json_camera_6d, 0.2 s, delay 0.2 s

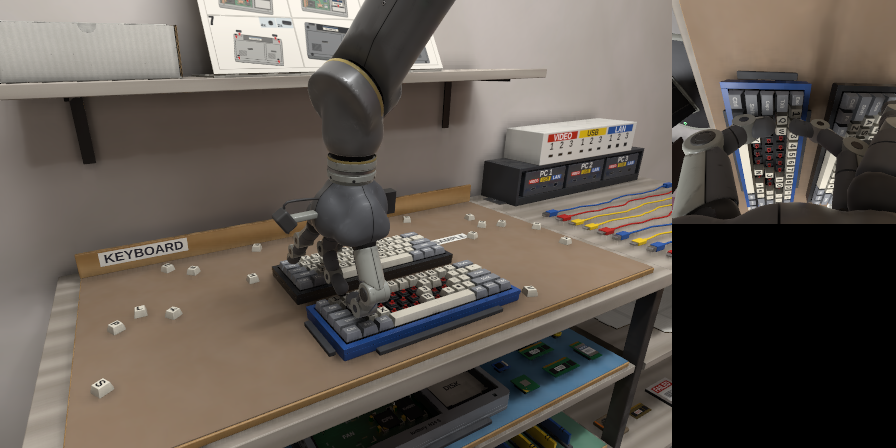R 15 103 595, -2 91 41, -45 -38 81, 16, tips 0 -23 157, 30 123 158, 0 17 159, -30 121 161. Base. Camera 352, -2 -94 -35
{"arm": {"position": [0.015, 0.103, 0.595], "rotation": [-0.893, 0.170, -0.418, -0.450, -0.378, 0.809], "gripper": 0.016, "thumb": [0.000, -0.023, 0.157], "index": [0.030, 0.123, 0.158], "middle": [0.000, 0.017, 0.159], "ring": [-0.030, 0.121, 0.161]}, "base": [0.000, 0.000, 0.000]}

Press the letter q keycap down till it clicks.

{"arm": {"position": [0.015, 0.107, 0.596], "rotation": [-0.892, 0.170, -0.418, -0.451, -0.378, 0.809], "gripper": 0.010, "thumb": [0.000, -0.019, 0.158], "index": [0.030, 0.124, 0.158], "middle": [0.000, 0.013, 0.160], "ring": [-0.030, 0.124, 0.158]}, "base": [0.000, 0.000, 0.000]}
